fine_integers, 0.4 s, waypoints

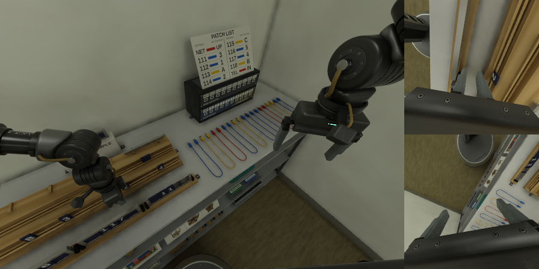R 349 -264 405, 0 0 -100, 30 95 0, 110. L 382 287 105, 0 0 -100, 86 52 0, 22. Camera 130 -6 711, 68 -4 -73, -6 -100 0
34937,-26390,40516,-4715,-31058,-69,11000,38219,28746,10453,15433,27363,5,2202

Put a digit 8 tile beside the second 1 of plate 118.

34931,-26343,40553,-4745,-31062,-56,11000,33736,42871,10427,15438,27391,18,2202
